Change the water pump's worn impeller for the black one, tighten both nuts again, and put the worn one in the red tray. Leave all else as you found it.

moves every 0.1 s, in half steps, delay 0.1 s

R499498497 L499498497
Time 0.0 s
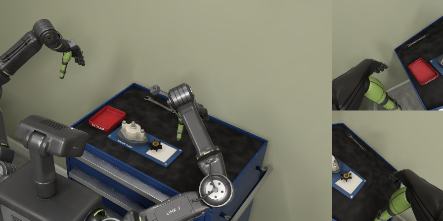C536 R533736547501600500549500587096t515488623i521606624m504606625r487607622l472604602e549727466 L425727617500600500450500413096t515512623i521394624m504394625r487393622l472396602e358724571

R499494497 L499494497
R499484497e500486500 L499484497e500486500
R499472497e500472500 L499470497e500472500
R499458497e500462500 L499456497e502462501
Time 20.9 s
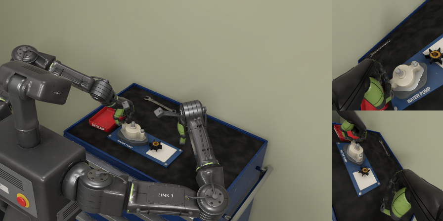C536 R530753554500600500503500600009t517530606i518564608m506543574r490540566l479539560e545734461 L476774597501600499447500415001t518466606i519442608m507457566r490459559l479460554e387709599

L493500496501382503500i501507497m500499498r499499498l500499498e603506465
L493500496500382500500t500495498m500499498e596514462
L494500495500400500500t500496499i500504498m500499499r500499499
L496500495499444502500t500499499i500501499m500501501r501500500l500501501
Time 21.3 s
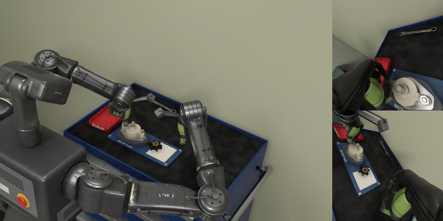C536 R530753554500600500503500600009t517530606i518564608m506543574r490540566l479539560e545734461 L476774597501600500531500405002t518466606i519442608m507456563r490459557l479459552e408709592

L495500497499498502500t500502500i500498500r501501501
L494500499500558500500t500504502i500496500r500501501
L496500500498600499500t500505500i500496500e427484532
L497498501498614499500t500502500i499496500
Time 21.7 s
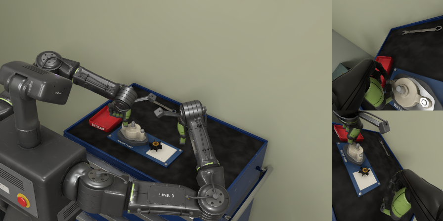C536 R530753554500600500503500600009t517530606i518564608m506543574r490540566l479539560e545734461 L475774597500600500518500402005t518469607i519440608m507457565r491460558l478460553e409710592

L499498502498616499500m500500505r500500503l501501502e404498534
L502498501498618499500m500500506r500501504l501502503
L502498501499612497500t499500500m500500506l500501505e410510521
L500496500499598497500t499500500m500500505r499499504l500500504e434504511
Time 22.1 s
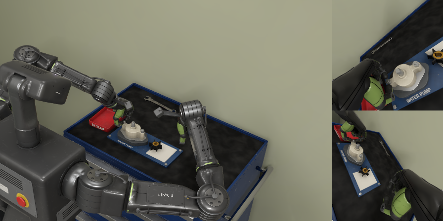C536 R530753554500600500503500600009t517530606i518564608m506543574r490540566l479539560e545734461 L476774597499600499436499423008t518470606i518437608m507457569r491460561l479462555e389709598

L500494500499584497500r499499504
L500496500499578497500t500495500i500505500m500499503l500499502
L500498500499574497500r500500502
L500496500499572497500
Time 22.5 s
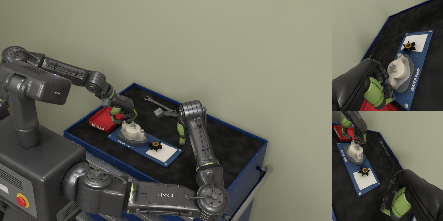C536 R530753554500600500503500600009t517530606i518564608m506543574r490540566l479539560e545734461 L476774597499600500403499477005t517468606i518439608m507457574r490460565l478461559e378711600

L501496498499568497500i500501500
L499498497501546498500t500500499i501503498e506544505
L499498497501514498500t500499498i501504497m500500498r500500499l501500499
L497500501500476500500t500497498i501506498m500500497r500500498l501500498
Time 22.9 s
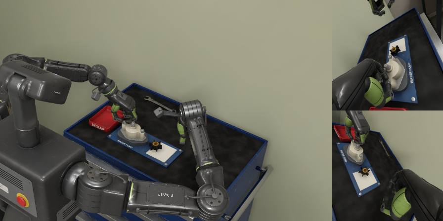C536 R530753554500600500503500600009t517530606i518564608m506543574r490540566l479539560e545734461 L476774597500600500401500516002t518466606i519442608m507456574r490460566l478461559e377720602

L496500500501444503500t500496498r500500497l501500497
L494498499502432501500t501495498i501506498m500500497r500500497e502448492
L494500499500426500500t501494497m500500497r500500497l500500498
L493502501500424500500i501507496m500500497l500499498
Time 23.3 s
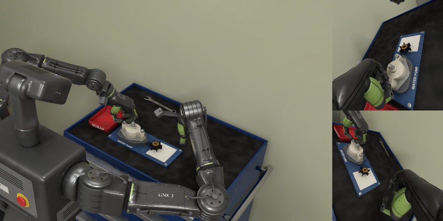C536 R530753554500600500503500600009t517530606i518564608m506543574r490540566l479539560e545734461 L476774597500600500403500476002t518466606i519442608m507456571r490460562l479461556e377714601

L494502499500422500500t501492497i501509496m500500497r500500497l500499498
L494502499501412503500m500500497l501499498e557482489
L492502498501396503500t501493497m500500497r500499497l500499498
L492502498502384501500t500494497i501508496m500500497l500499498e597486473
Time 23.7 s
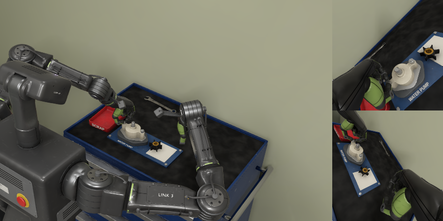C536 R530753554500600500503500600009t517530606i518564608m506543574r490540566l479539560e545734461 L476774597500600499437500423002t518466606i518442608m507456567r490460560l479460554e385709599

L492502498502384501500t500495497i501507496m500500497r500499498l500499498e601492466
L493502496501382503500t500495498i501506497m500499498r500499498l500499498e601506462
L493502496499382502500t500496498i501505497e594520461
L494500495499414502500t500498499i501503499r500499500l500501500
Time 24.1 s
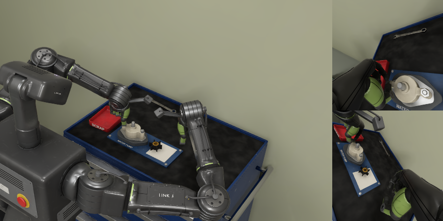C536 R530753554500600500503500600009t517530606i518564608m506543574r490540566l479539560e545734461 L476774597501600500520500402002t518466606i518442608m507455563r490458557l478458551e405707593

L493500496499464502500t500501500i500499500m500501501r500501501l500501501
L495500497500522500500t500503500i499498500m500501501
L494500499500578500500t500505501i499495500
L496498500500608500500t500503500e422486534
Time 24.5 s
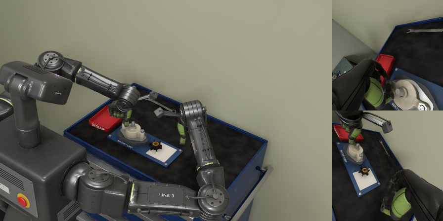C536 R530753554500600500503500600009t517530606i518564608m506543574r490540566l479539560e545734461 L476774597500600500529500404004t518468606i518441608m507456564r490459558l478459552e411709590

L497498501500614500500t500501500i500496500m500500501r500500501l501500501
L499498502500616500500i500498500m500501505r500501503l501502503e403498531
L502500501498616499500m500500506r500501506l501503503
L502496501499606497500m499500506l500501505e421510518
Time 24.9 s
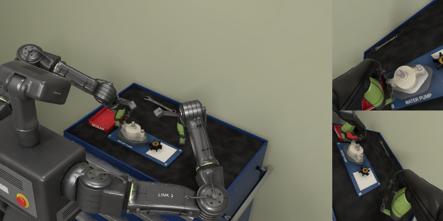C536 R530753554500600500503500600009t517530606i518564608m506543574r490540566l479539560e545734461 L475774597499600500446499416008t518470606i518437608m507457567r490460560l479460554e392707597

L500496500499592497500m499500505r500500504
L500496500499580497500t500499500i500502500m500500504r500499503l500500503e461510507
L500498500499576497500t500495500i501505500m500500503l501500502
L500496500499572497500
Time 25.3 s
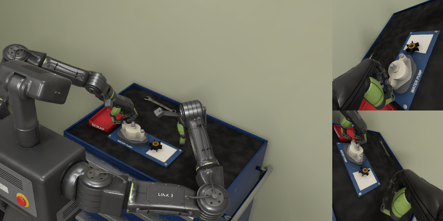C536 R530753554500600500503500600009t517530606i518564608m506543574r490540566l479539560e545734461 L476774597500600500405500469008t518470606i518437608m506457573r490460565l478461558e379709600

L501496498498570499500i500504500
L501496498500560500500e507558508
L498498499501534498500t500499499i500504498m500500499
L496500498501500498500t500498498m500500498r500500498l500500499
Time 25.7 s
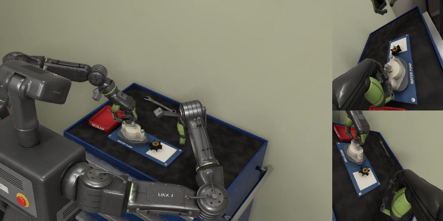C536 R530753554500600500503500600009t517530606i518564608m506543574r490540566l479539560e545734461 L476774597500600499401500514002t518466607i518442608m506457574r490459566l479461559e378718601

L496500500502462501500t500496497i501506497m500500497r500500497l500500498
L496500500501438503500i501506497m500500497
L496500500500430500500t500495498i501507497m500500497r499500497l500500498e509450491
L494500499500426500500t500494498m500500497r499500497l500500498
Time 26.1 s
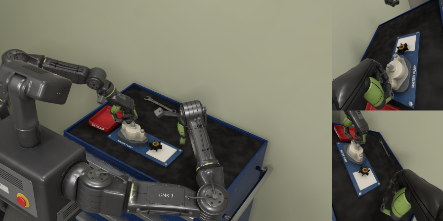C536 R530753554500600500503500600009t517530606i518564608m506543574r490540566l479539560e545734461 L476774598500600500401500483002t518466606i518442608m506457571r491459563l479461557e377715601

L493500501500424500500t501493497i502508496m500500497l500500498
L493500501500420500500i502509496m500500497r500500497l501499498
L492502498501406503500m500500497l501499498e566482485
L492502498501390503500i501508496m500500497r500499497l501499498e589480476
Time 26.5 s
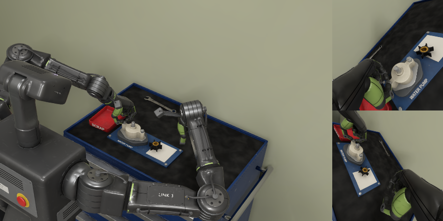C536 R530753554500600500503500600009t517530606i518564608m506543574r490540566l479539560e545734461 L476774598500600499428500431001t518466606i519442608m506457567r490460560l479460555e383708599

L492502498502384501500t500495497i500507496m500500497l500499498e599488470
L493500496502382501500i500507497m500499498r500499498l500499498e601502466
L493500496499384502500t500495498i500506497m500499498r500499498e598514463
L493500496499392502500t500497499i501505498m500499499r500499499e584518462
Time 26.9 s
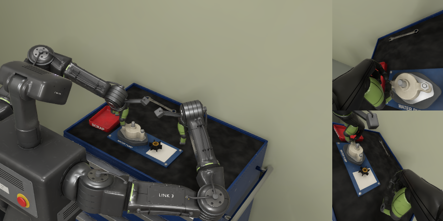C536 R530753554500600500503500600009t517530606i518564608m506543574r490540566l479539560e545734461 L476774597500600500506500400002t518466606i518442608m506456564r490459557l479459552e403705593

L494500495500432500500t500499499i500502499m500501500r500500501e553516476
Lt500501500i500499500m500501501l500500501
L495500497t500503500i500496500
L496500498500502500500t500505502
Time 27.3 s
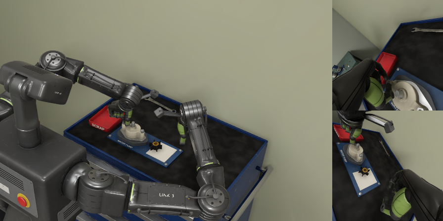C536 R530753554500600500503500600009t517530606i518564608m506543574r490540566l479539560e545734461 L475774597500600500546500411002t519466606i518442608m506456564r490458558l478459552e413708589

Lt500503500i500495500m500500501l500501501
Lt499501500i499497500m500500505r500500503l501502503
Lm500500506r500500504
Lm500500506r500501503l500500502
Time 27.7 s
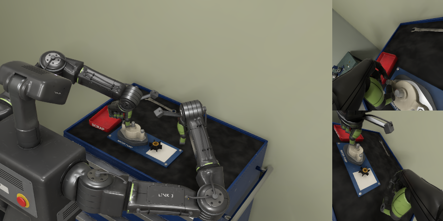C536 R530753554500600500503500600009t517530606i518564608m506543574r490540566l479539560e545734461 L475774597500600500545500411008t518470606i518437608m506457567r490459560l479460554e414708589

L496498500500526500500m500500505r500500502l500500502
L496498503500574500500m500500504r500500502
L496496503498606499500r500500502l500500502e422484534
L496496503498614499500r500500502
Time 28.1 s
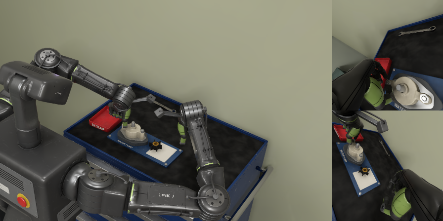C536 R530753554500600500503500600009t517530606i518564608m506543574r490540566l479539560e545734461 L476774597500600500510500401008t518470606i518436608m506457573r490459563l478461557e409707591

L497498501499616497500r500500502l500500502e405500532
L500498500499616497500
L500498500501608498500e417514521
L500498500499592497500r500501501l501500501e443508511
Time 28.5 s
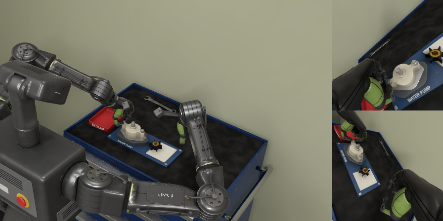C536 R530753554500600500503500600009t517530606i518564608m506543574r490540566l479539560e545734461 L476774598499600500431499428008t518470606i518436608m506457574r490459565l478461559e388706598

L501496498498580499500
L500496500498574499500t500495500i501505500
L500498500499572497500
L500496500499572497500i501505500
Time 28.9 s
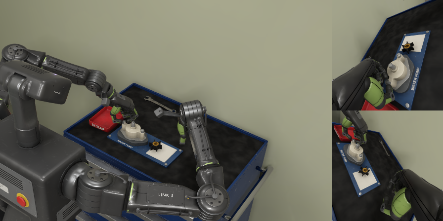C536 R530753554500600500503500600009t517530606i518564608m506543574r490540566l479539560e545734461 L476774597499600500402499480005t518468606i518438608m506457574r490460566l479461560e378709600

L498496499499564497500t500498500e504556509
L499498497501536498500t500500498i500503498
L496500498500504500500t500499498i500503498m500500499r500500498l500500498
L496500498502466501500t500496498i500505498m500500497r500500497
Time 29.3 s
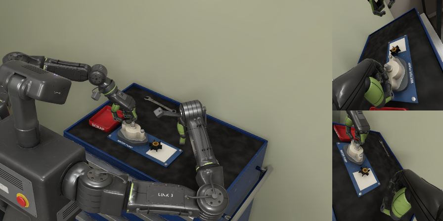C536 R530753554500600500503500600009t517530606i518564608m506543574r490540566l479539560e545734461 L476774598500600500401500515002t518466606i518442608m506457574r490460566l479461560e377718601

L496498500502440501500i501505498l500500497
L494498499500430500500t501495498i501506498m500500497r500500497
L494500499500426500500t501494497i501508496m500500497l500500498
L494500499500424500500t501493497m500500497r500499498l500499498e532468490
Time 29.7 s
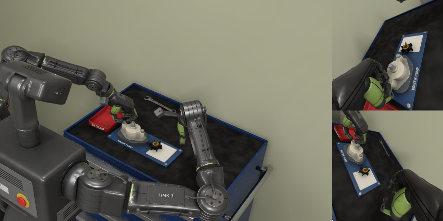C536 R530753554500600500503500600009t517530606i518564608m506543574r490540566l479539560e545734461 L476774597500600500404500472001t517465606i518442608m506457570r490460562l479461557e377711600

L494500499500420500500i502509496m500500497r500499498l501499498
L494502499501406503500t501492496i502510495m500500497r500500497l501499498
L494502499501392503500t501493497i502509496m500500497r500500497l500499498e585484479
L492502498502384501500t501494497i501508496m500500497l500500498
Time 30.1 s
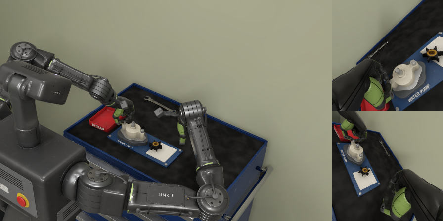C536 R530753554500600500503500600009t517530606i518564608m506543574r490540566l479539560e545734461 L476773597500600499442499419001t518465606i519442608m506457566r491459560l479460554e387706598

L492502498502382501500m500499498r499499498l500500498e601498464
L493502496499382502500t500495497i500507496m500499498l500499498e599508461
L493500496499388502500t500496498i501505497l500499499e590520461
L494500495501428503500t500498499i501502499m500501500r501500500
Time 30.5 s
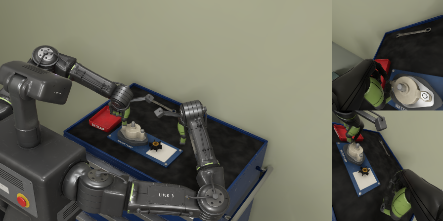C536 R530753554500600500503500600009t517530606i518564608m506543574r490540566l479539560e545734461 L476774597501600500525499403002t518466606i518442608m506456564r490459557l478459552e407704591

L495500497501480503500t500501500i500499500m500501501r501501501l500501501
L494500499500540500500t500503500i500497500
L496500500498590499500t500505501i499495500
L497498501498612499500t500504500e416486536
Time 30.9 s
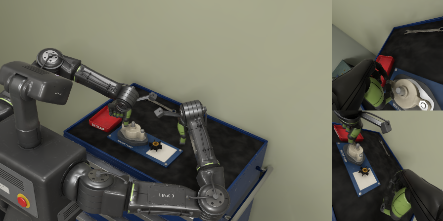C536 R530753554500600500503500600009t517530606i518564608m506543574r490540566l479539560e545734461 L475774597500600500523500403004t518468606i519441608m507457564r491460558l478459552e411706589

L499498502498616499500t500501500i500497500m500500503r500500502l501500502
L500498500500616500500i500499500m500500506r499500504l500500502e405506532
L500498500500614500500m500500506r499501504l501501505
L500496500499602497500m500500506r500502503l500501504e425506515
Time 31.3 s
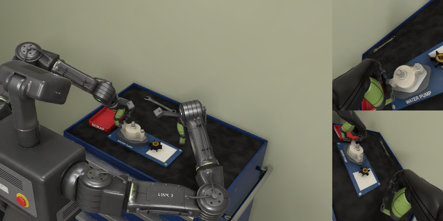C536 R530753554500600500503500600009t517530606i518564608m506543574r490540566l479539560e545734461 L476774597499600500441499420008t518470606i518437608m507457568r490460561l478460554e391705597

L500496500499584497500m500500504r500500502l500501504
L500496500499576497500t500497500i500504500m500500504r500499504l500501503
L500498500498572499500t499495500i500505500
L500496500499568497500
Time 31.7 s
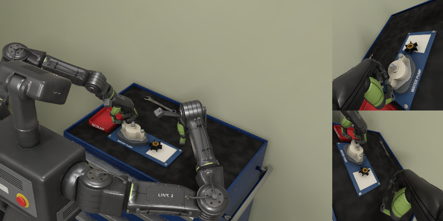C536 R530753554500600500503500600009t517530606i518564608m506543574r490540566l479539560e545734461 L476774597499600500404499471006t518469606i518439608m507457574r490460565l478461559e379707599

L500496500499570497500t500497500
L498498499499556497500t500502500
L498498499501528498500t501499499i501504498m500499499r500500499l500499499
L498498499502496501500t501498498m500500498r500500498l501499498e504486497
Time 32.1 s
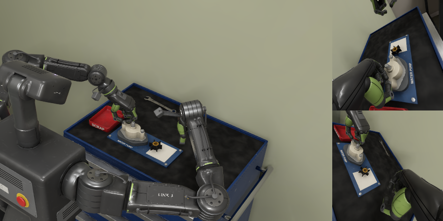C536 R530753554500600500503500600009t517530606i518564608m506543574r490540566l479539560e545734461 L476774598501600499401501514002t517466606i518441608m507457574r490460566l478461560e377716601

L496498498501462503500i501504498m500500497r500500497e503448490
L494500499500440500500t500496498i500505498m500500497l500500498
L494500499500434500500i501506498m500500497r500500497l500500498
L494500499500430500500t500495498m500500497l500500498e517478493
